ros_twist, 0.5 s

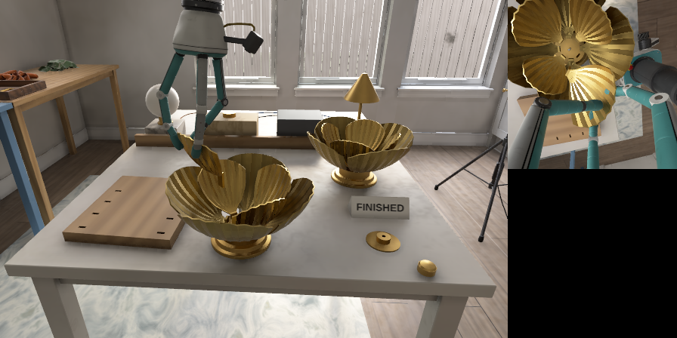R 366 -251 213, -6 12 -99, -68 72 13, 31, tips 0 11 190, 23 16 200, -22 15 201. Base. Camera -160 -340 418, 90 -1 -43, -2 -100 -1

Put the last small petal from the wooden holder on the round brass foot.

twist: {linear: {x: -0.012, y: -0.003, z: -0.099}, angular: {x: 0.00, y: 0.03, z: -0.22}}
gripper: {position: 0.028}
thumb: {thumb_x: 0.000, thumb_y: 0.000, thumb_z: 0.000}
index: {index_x: 0.000, index_y: 0.000, index_z: 0.000}
middle: {middle_x: 0.000, middle_y: 0.000, middle_z: 0.000}
cmd_vel: {linear: {x: 0.000, y: 0.000}, angular: {z: 0.000}}
